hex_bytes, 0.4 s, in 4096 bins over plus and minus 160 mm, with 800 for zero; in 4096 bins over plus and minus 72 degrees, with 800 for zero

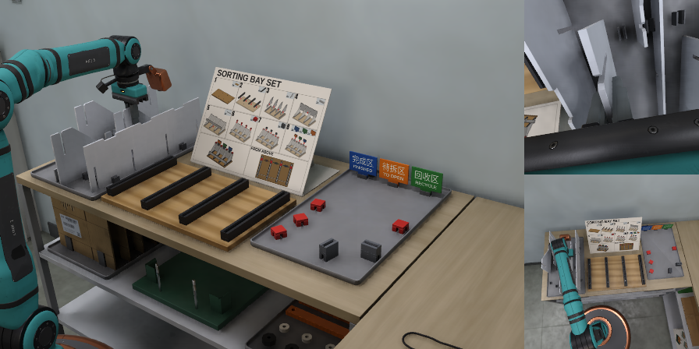R -427 697 1824, 0 100 0, -78 0 62, 5. Base. Camera 827, -2 44 90, 100 5 0

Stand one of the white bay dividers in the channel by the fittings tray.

7F58005D5800800800FFE800800800
